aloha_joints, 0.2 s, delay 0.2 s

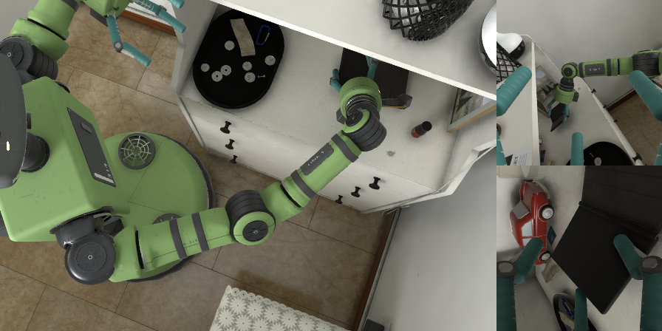R joints 80 12 -45 40 -98 68 12, 729 -49 58, 42 66 -63, 23 -74 -63, 80. L joints 95 40 -27 126 -90 74 34, 368 32 379, 51 -83 -20, -86 -52 -4, 102. Torso joints 451. Camera 357 -300 957, 6 17 -98, 92 -40 -1
[1.659, 0.700, -0.476, 2.195, -1.567, 1.298, 0.597, 1.00, 1.391, 0.217, -0.779, 0.703, -1.711, 1.183, 0.203, 0.79, 0.451]

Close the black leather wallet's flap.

[1.659, 0.698, -0.478, 2.192, -1.568, 1.298, 0.595, 1.00, 1.355, 0.242, -0.670, 0.659, -1.590, 1.172, 0.235, 0.63, 0.451]
